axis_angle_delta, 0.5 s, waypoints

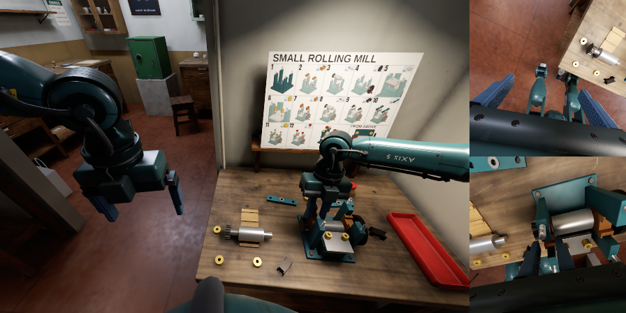R 378 -275 117, -20 4 -98, -20 -98 0, 26. L 330 130 270, -1 0 -100, 0 -100 0, 110. Base. Camera 115 -11 551, 78 -9 -61, -12 -99 0

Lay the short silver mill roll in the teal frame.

right position: 0.5 9.0 2.1; rotation: -0.24 -0.97 0.00 5.6; gripper: 8.1
left position: 0.0 0.0 0.0
base: 0.0 0.0 0.0
